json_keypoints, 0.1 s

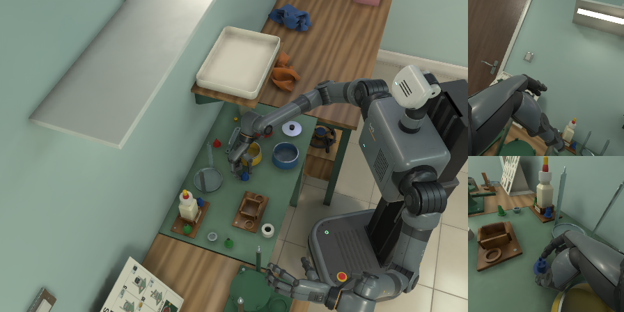R 550 -207 23, -18 50 -85, 98 20 -9, 20, tips 17 21 124, 26 71 125, 6 44 75, -13 40 66. L 525 331 338, 32 -89 -31, -91 -20 -36, 96, tips 17 13 122, 29 -106 124, 6 -107 125, -18 -107 121. Base. Camera 733 793 1564, -9 -58 -81, -98 19 -3
{"right": {"points": [571.6, -267.0, 125.0, 529.9, -211.5, 25.0, 569.3, -203.4, 21.2], "thumb": [16.5, 20.8, 123.7], "index": [25.7, 71.3, 124.6], "middle": [5.6, 44.0, 75.0], "ring": [-13.1, 40.2, 66.4]}, "left": {"points": [486.4, 438.4, 375.0, 472.1, 319.3, 316.8, 577.8, 342.8, 358.3], "thumb": [16.8, 12.6, 122.0], "index": [29.1, -105.9, 123.5], "middle": [5.6, -106.9, 124.6], "ring": [-18.0, -107.0, 121.0]}, "base": [0.0, 0.0, 0.000]}

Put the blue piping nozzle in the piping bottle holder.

{"right": {"points": [569.8, -266.7, 125.8, 530.8, -210.7, 25.6, 564.6, -203.7, 22.4], "thumb": [16.5, 27.8, 123.7], "index": [24.7, 66.3, 124.6], "middle": [5.6, 44.0, 75.2], "ring": [-13.1, 40.2, 66.3]}, "left": {"points": [486.3, 438.4, 375.1, 472.0, 319.4, 316.8, 577.7, 342.8, 358.3]}}
